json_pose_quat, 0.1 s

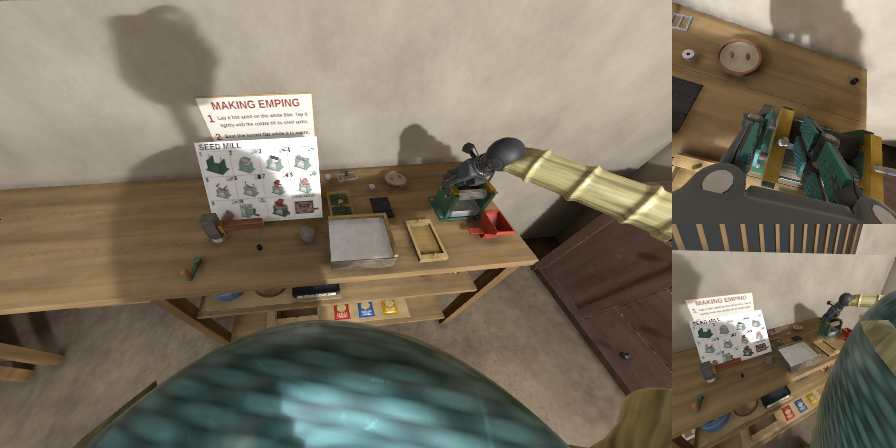R 838 -319 147, 55 15 -82, 25 -97 0, 38. Camera 126 11 675, 63 10 -77, 15 -99 0
{"arm": {"position": [0.838, -0.319, 0.147], "rotation": [0.041, -0.946, -0.122, -0.297], "gripper": 0.038}}

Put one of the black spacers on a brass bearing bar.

{"arm": {"position": [0.838, -0.319, 0.163]}}
